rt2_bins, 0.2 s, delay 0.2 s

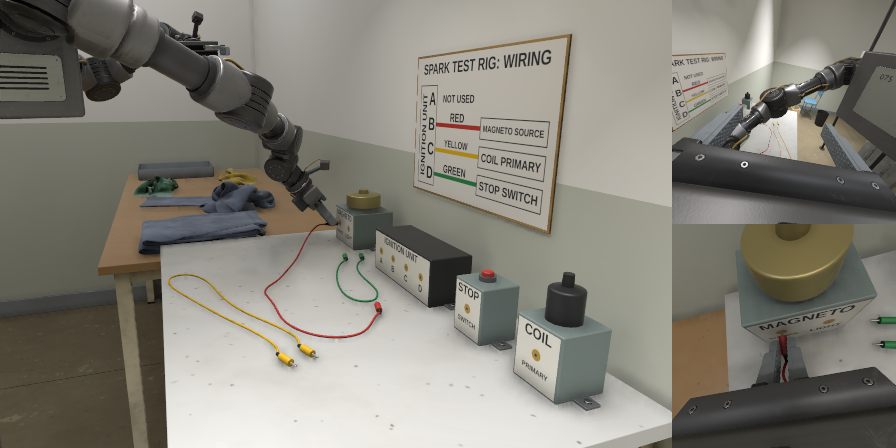R 737 -141 60, 58 -27 -77, -41 -91 0, 11. L 493 59 494, -33 -94 -9, -94 34 -5, 110. Base. Camera -163 -1102 383, 67 70 -25, 72 -69 0

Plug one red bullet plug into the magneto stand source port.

0 132 126 128 128 128 128 255 128 128 128 128 128 128 0 128 128 128
